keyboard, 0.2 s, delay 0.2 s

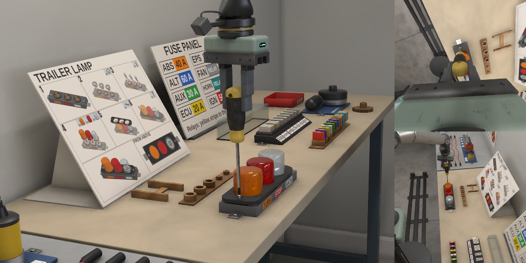R 64 215 1125, 0 100 0, -77 0 63, 31. Camera 425, -1 23 97, 100 4 0

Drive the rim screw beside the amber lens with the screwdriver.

> q23 x8
